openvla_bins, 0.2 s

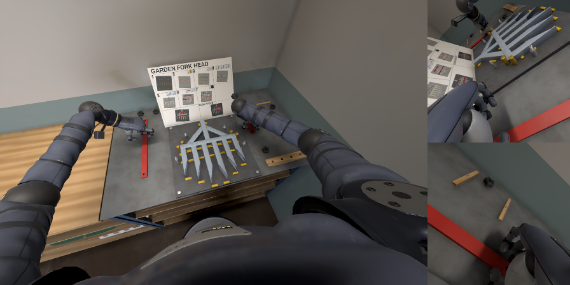R 208 -84 803, 0 55 83, 96 -23 15, 19, tips 17 23 108, 17 69 108, 6 45 64, -10 43 56, -22 42 51. L -339 -20 691, 1 56 83, -95 26 -17, 30, tips 16 -14 111, 16 -75 108, 6 -44 74, -10 -40 66, -21 -40 59. Base. Head -14 56. Camera 1477, 0 -56 -83

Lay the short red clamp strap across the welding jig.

124 108 124 128 128 129 56 128 128 128 128 128 128 128 128 131 128 127 130 129 126 131 118 136 141 128 133 137 66 128 127 128 128 130 128 128 128 128 128 128 128 128 128 128 128 128 128 128 128
